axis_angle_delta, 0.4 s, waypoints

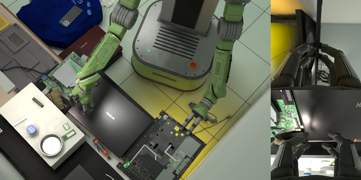R 624 -311 75, 24 -15 -96, 42 91 -4, 52, tips 18 -26 147, 18 42 149, -18 25 146, -18 -25 147. L 558 187 54, 93 -33 -16, 15 -6 99, 0, tips 18 9 146, 18 -5 145, -18 -5 145, -18 9 146. Camera 1099 86 1671, -37 -11 -92, -35 94 3

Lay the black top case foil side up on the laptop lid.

right position: -3.2 -2.0 1.0; rotation: 0.19 0.05 -0.98 15.7; gripper: 3.4; thumb: 0.0 0.0 0.0; index: 0.0 -1.7 -0.2; middle: 0.0 0.0 0.0; ring: 0.0 -0.1 0.0
left position: 0.0 -0.1 8.2; rotation: -0.33 -0.95 0.00 11.7; thumb: 0.0 -2.9 -1.8; index: 0.0 3.7 -2.8; middle: 0.0 3.7 -2.7; ring: 0.0 -4.0 -2.8
